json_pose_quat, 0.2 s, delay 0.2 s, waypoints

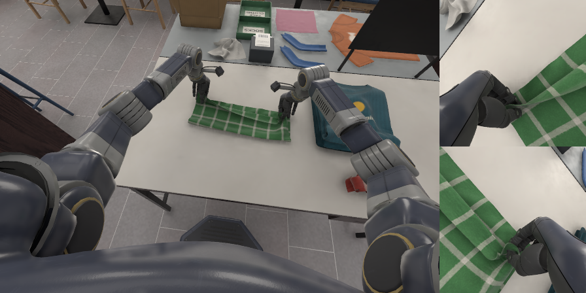R 607 -189 831, -37 -5 -93, 92 14 -37, 0, tips 15 47 121, 21 58 125, 4 57 124, -13 53 122, -28 55 109. L 654 165 830, -37 6 -93, -91 15 37, 0, tips 16 -40 125, 21 -52 126, 4 -48 126, -12 -47 122, -28 -49 109. Base. Head 8 62. Camera 100 9 1460, 46 7 -88, 14 -99 0
{"right": {"position": [0.607, -0.189, 0.831], "rotation": [0.124, -0.640, -0.745, 0.142], "gripper": 0.000, "thumb": [0.015, 0.047, 0.121], "index": [0.021, 0.058, 0.125], "middle": [0.004, 0.057, 0.124], "ring": [-0.013, 0.053, 0.122], "little": [-0.028, 0.055, 0.109]}, "left": {"position": [0.654, 0.165, 0.830], "rotation": [0.124, 0.634, -0.750, -0.144], "gripper": 0.000, "thumb": [0.016, -0.040, 0.125], "index": [0.021, -0.052, 0.126], "middle": [0.004, -0.048, 0.126], "ring": [-0.012, -0.047, 0.122], "little": [-0.028, -0.049, 0.109]}, "base": [0.000, 0.000, 0.000], "head": [0.141, 1.081]}

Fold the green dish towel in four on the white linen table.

{"right": {"rotation": [0.119, -0.641, -0.745, 0.138], "thumb": [0.017, 0.058, 0.116], "index": [0.020, 0.047, 0.121], "middle": [0.004, 0.055, 0.123]}, "left": {"position": [0.654, 0.166, 0.829], "rotation": [0.118, 0.635, -0.751, -0.139], "thumb": [0.018, -0.064, 0.114], "index": [0.020, -0.038, 0.120], "middle": [0.005, -0.042, 0.122]}, "base": [0.000, 0.001, 0.000]}
